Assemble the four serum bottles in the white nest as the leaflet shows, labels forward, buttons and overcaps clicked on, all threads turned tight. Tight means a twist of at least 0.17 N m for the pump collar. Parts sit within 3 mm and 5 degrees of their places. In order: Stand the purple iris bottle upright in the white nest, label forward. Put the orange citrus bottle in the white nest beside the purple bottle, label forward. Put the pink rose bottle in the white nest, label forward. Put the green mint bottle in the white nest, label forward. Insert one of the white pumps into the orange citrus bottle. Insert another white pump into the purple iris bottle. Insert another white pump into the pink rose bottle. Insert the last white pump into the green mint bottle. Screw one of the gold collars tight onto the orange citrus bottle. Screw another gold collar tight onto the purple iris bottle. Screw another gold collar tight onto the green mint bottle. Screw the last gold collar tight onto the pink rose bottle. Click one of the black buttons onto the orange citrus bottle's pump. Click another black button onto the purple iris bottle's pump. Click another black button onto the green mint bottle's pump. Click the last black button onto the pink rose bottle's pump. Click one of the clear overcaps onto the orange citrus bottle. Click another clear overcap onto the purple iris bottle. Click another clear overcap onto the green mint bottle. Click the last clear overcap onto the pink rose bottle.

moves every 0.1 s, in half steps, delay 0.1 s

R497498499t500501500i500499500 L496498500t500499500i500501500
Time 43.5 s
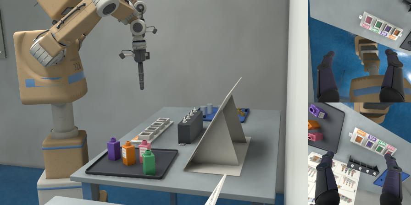C512 R481559632500600500494500600126t500426646i500574647e452473587 L479537703500600500506500400126t500575646i500426647e436463739

R492498491500504500500t500512500i500488500 L490494510t500488500i500512500
R484496477500508500500 L480490525e483486523
R473506453500516500500t500511499i500489499 L463496552t500489500i500511500e472484555
R461526428500524500500t500507499i500490499 L444508579t500493500i500510500
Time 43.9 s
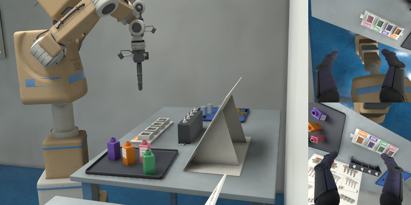C512 R480559629500600500498500600109t500437646i500563647e451473585 L477536707500600500506500400110t500564646i500437647e434462742

R452544412500530500500t500506500i500489500 L433522596t500494500i500511500
R450552406500532500500t500505500i500488500 L430530603t500495500i500511500
R449560405498532501500t500506500i500488500e479538413 L431536605t500494500i500511500
R449562405498534501500t500507500i500488500 L430540603t500493500i500511500
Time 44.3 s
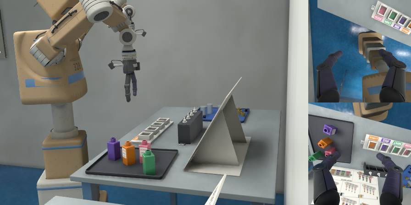C512 R469571608500600500523500597087t500445646i500548647e447481561 L462542730500600499506499400088t500555646i500450647e423464770

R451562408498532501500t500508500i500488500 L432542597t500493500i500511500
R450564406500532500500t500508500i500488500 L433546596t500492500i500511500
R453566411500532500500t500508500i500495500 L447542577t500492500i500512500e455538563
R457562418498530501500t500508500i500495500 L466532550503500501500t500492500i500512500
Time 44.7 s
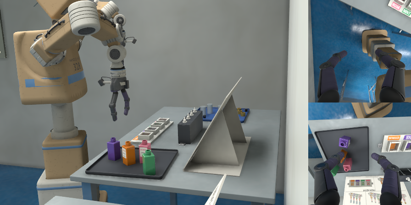C512 R459584589500600501545499589065t500455646i500536647e439493543 L449552749500600499506499400066t500546646i500463647e412473788

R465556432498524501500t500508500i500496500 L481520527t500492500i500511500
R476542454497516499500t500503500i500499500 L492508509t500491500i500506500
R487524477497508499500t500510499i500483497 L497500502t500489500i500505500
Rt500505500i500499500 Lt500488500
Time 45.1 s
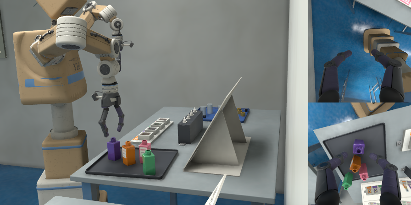C512 R454594578500600500556500583056t500461646i500533647e433500536 L447555752500600500506500400048t500537647i500472647e410476791

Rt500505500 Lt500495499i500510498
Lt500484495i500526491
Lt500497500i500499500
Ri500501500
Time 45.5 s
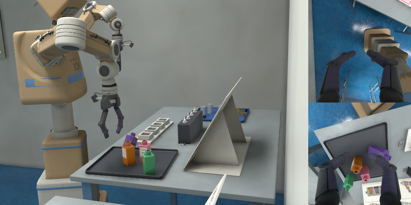C512 R454594578500600500557501582048t500467646i500531647e433501536 L447555752500600500506500400018t500523644i500488643e410476791

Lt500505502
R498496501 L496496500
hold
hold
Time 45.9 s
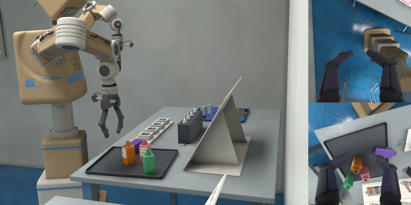C512 R454594578500600500557501582048t500467646i500532647e433501536 L447555752500600500506500400034t500526646i500475647e410475791

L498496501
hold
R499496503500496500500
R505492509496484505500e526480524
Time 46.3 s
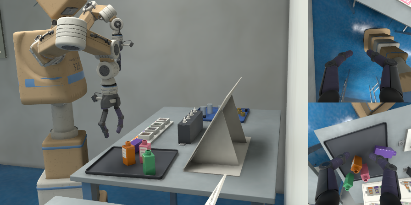C512 R454594578500600500556501583048t500467646i500532647e433501536 L447554752500600500506500400034t500526646i500475647e410475791

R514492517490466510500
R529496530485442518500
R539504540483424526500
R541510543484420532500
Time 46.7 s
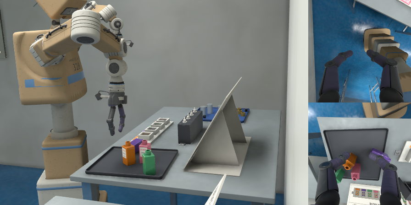C512 R459594582491599490527512595048t500467646i500532647e443497546 L447554752500600500506500400034t500526646i500475647e410475791

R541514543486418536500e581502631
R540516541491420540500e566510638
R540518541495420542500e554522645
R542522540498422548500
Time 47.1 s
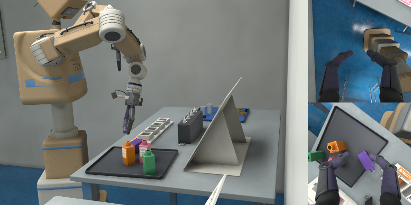C512 R467597591475592471465519592048t500467646i500532647e460497573 L447554752500600500506500400034t500526646i500475647e410475791

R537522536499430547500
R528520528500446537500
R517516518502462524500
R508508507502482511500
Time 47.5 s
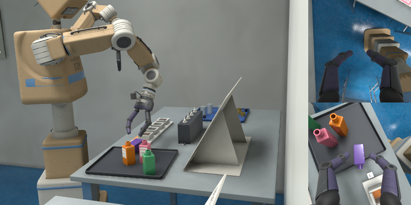C512 R474601598464583457425502566048t500467646i500532647e466506602 L447555753500600500506500400034t500526646i500475647e410475791

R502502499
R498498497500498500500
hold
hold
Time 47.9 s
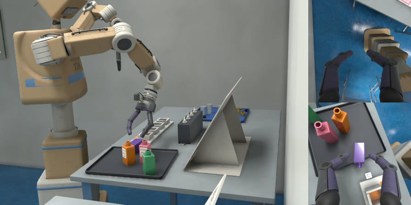C512 R475602598464582455422499562048t500467646i500532647e466508607 L447554752500600500506500400034t500526646i500475647e410475791

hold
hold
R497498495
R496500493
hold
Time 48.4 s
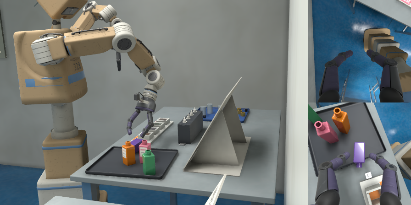C512 R475602598464582455422500562048t500467646i500532647e466508607 L447554753500600500506500400034t500526646i500475647e410475791

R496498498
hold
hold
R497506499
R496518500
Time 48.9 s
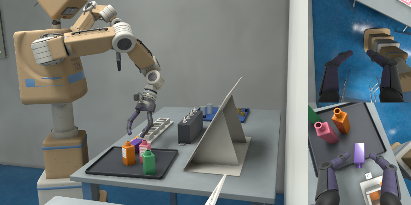C512 R475602598464582455422500562048t500467646i500532647e466508606 L447554753500600500506500400034t500526646i500475647e410475791

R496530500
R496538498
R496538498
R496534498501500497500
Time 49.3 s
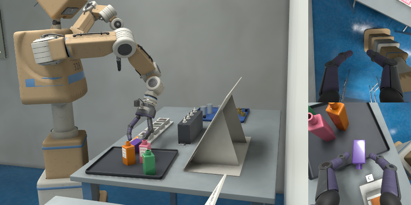C512 R475610598464582455422499562048t500467646i500532647e466513608 L447554753500600500506500400034t500526646i500475647e410475791

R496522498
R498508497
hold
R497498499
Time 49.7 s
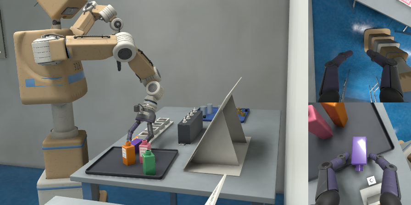C512 R475614598464582455422500562048t500467646i500532647e466517608 L447554753500600500506500400034t500526646i500475647e410475791

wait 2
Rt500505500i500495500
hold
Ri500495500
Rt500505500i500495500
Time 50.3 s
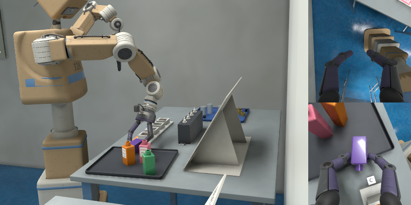C512 R475614598465582455422500562040t500471646i500528647e466517608 L447554753500600500506500400034t500526646i500475647e410475791

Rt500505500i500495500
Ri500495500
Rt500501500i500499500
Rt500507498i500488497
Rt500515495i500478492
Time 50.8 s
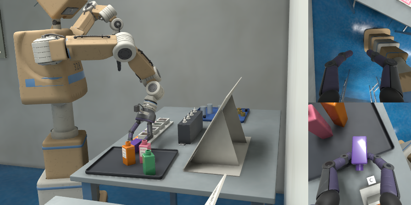C512 R475614598465582455422500562034t500475646i500525647e466517608 L447554753500600500506500400034t500526646i500475647e410475791

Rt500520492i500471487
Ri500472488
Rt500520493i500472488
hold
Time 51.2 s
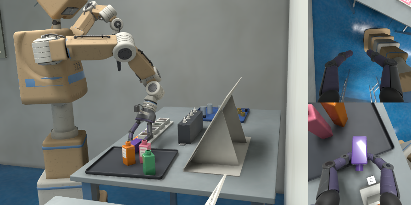C512 R475614598465582455422500562030t500476645i500523646e466517608 L447554753500600500506500400034t500526646i500475647e410475791

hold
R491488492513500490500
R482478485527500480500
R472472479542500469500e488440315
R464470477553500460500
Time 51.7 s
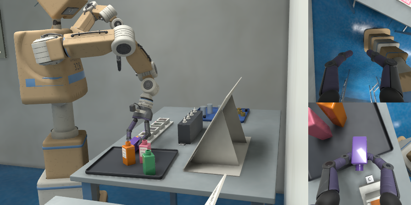C512 R473612597473590466422500562030t500476646i500523646e467511596 L447555753500600500506500400034t500526646i500475647e410475791

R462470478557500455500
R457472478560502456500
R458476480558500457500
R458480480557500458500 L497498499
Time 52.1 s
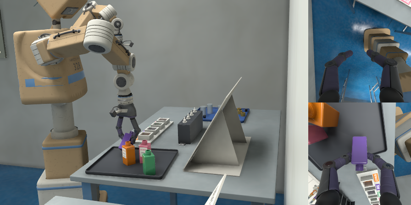C512 R466606593505600507422500562030t500476646i500523646e451505552 L447554752500600500506500400034t500526646i500475647e409475791

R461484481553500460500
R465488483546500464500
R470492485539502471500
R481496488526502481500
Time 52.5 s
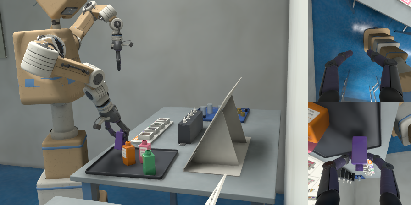C512 R460603591531586541421499562030t500476646i500523646e410518524 L446554752500600500506500400034t500526646i500475647e410475791

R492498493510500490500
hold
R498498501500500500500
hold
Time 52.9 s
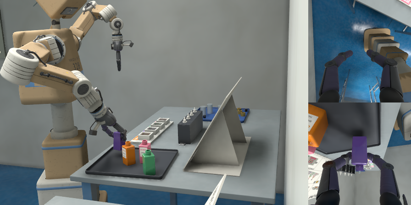C512 R458603589537580547422500562030t500476646i500523646e395523523 L447554752500600500506500400034t500526646i500475647e410475791

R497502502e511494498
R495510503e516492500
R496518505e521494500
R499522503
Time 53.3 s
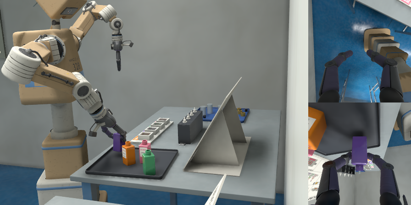C512 R458606590537580547422500562030t500476646i500523646e397522523 L447554752500600500506500400034t500526646i500475647e410475791

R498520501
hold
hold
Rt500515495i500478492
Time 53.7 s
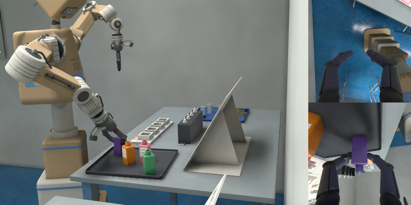C512 R458608590537580547422500562030t500476646i500523646e399522523 L447554752500600500506500400034t500526646i500475647e410475791

Rt500505499i500492498
Rt500499500i500501500
Rt500497500i500503500
Rt500495500i500505500
Rt500492500i500508500
Rt500494500
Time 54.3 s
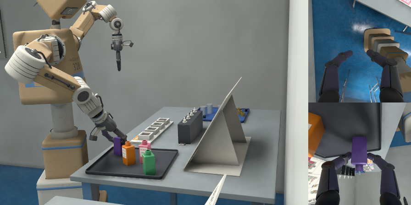C512 R458608590537580547422500562036t500473646i500526646e399522523 L447554752500600500506500400034t500526646i500475647e410475791

Rt500497500i500504500
hold
hold
hold
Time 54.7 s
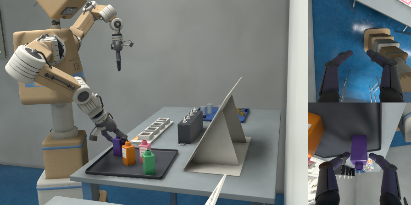C512 R458608590537580547422500562048t500467646i500532646e399522523 L447554752500600500506500400034t500526646i500475647e410475791

R498498501
R498494501
R498478504492498507500
R499458505483498514500
R499448505463494528500
R499446503445492541500e680450548
